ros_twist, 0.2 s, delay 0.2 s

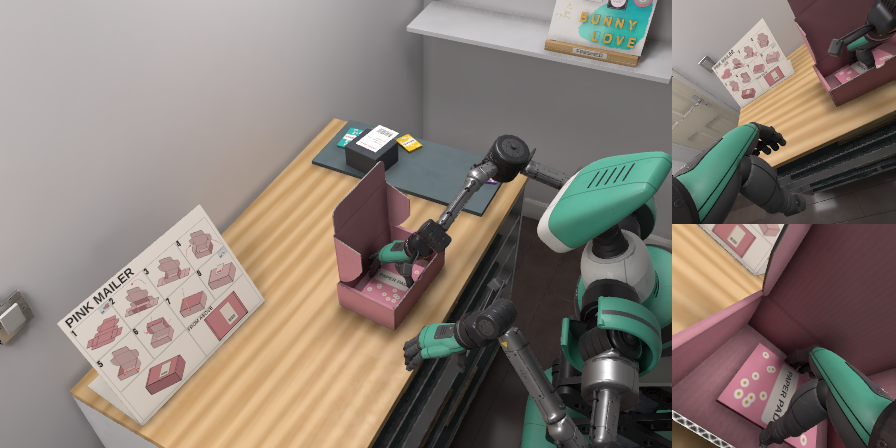R 616 57 877, 1 -1 -100, 97 -26 1, 96, tips 15 -10 124, 21 104 124, 4 103 125, -13 103 122, -27 98 106. L 442 367 1017, 0 0 -100, -100 8 0, 77, tips 15 -1 125, 21 -93 126, 4 -93 125, -12 -93 121, -28 -95 107. Base. Camera 310 1164 2173, 27 -68 -69, -95 -29 -8

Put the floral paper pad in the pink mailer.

right_twist: {linear: {x: 0.000, y: 0.000, z: 0.000}, angular: {x: 0.00, y: 0.00, z: 0.00}}
right_gripper: {position: 0.096}
right_thumb: {thumb_x: 0.000, thumb_y: -0.020, thumb_z: -0.008}
right_index: {index_x: 0.000, index_y: 0.021, index_z: -0.006}
right_middle: {middle_x: 0.000, middle_y: 0.023, middle_z: -0.003}
right_ring: {ring_x: 0.000, ring_y: 0.022, ring_z: -0.006}
right_little: {little_x: 0.000, little_y: 0.017, little_z: -0.012}
left_twist: {linear: {x: 0.000, y: 0.000, z: 0.000}, angular: {x: 0.00, y: 0.00, z: 0.00}}
left_gripper: {position: 0.077}
left_thumb: {thumb_x: 0.000, thumb_y: 0.000, thumb_z: 0.000}
left_index: {index_x: 0.000, index_y: 0.000, index_z: 0.000}
left_middle: {middle_x: 0.000, middle_y: 0.000, middle_z: 0.000}
left_ring: {ring_x: 0.000, ring_y: 0.000, ring_z: 0.000}
left_little: {little_x: 0.000, little_y: 0.000, little_z: 0.000}
cmd_vel: {linear: {x: 0.000, y: 0.000}, angular: {z: 0.00}}
